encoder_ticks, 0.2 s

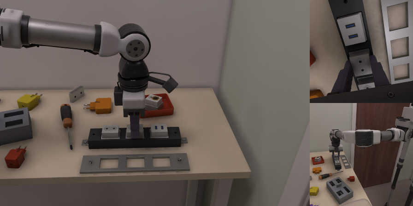R joints -42 92 100 102 90 79 10, 742 -70 43, 1 0 -100, -94 -35 -1, 32. Torso joints 548. Base. Camera 208 -280 474, 81 24 -53, 30 -95 2
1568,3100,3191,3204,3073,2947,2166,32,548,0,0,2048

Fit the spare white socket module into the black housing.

1574,3085,3212,3193,3090,2933,2167,0,547,0,0,2048
